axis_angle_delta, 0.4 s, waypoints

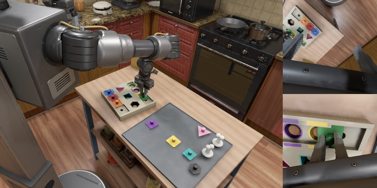R 529 -283 53, 0 0 -100, -27 -96 0, 19. L 314 14 490, 0 0 -100, 0 100 0, 110. Base. Camera -353 -615 832, 72 28 -64, 38 -92 2

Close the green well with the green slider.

right position: 5.1 7.2 0.1; rotation: -0.86 -0.50 -0.07 0.2; gripper: 0.0
left position: 0.0 0.1 0.0; rotation: -0.63 0.78 0.04 0.1
base: 0.0 0.0 0.0
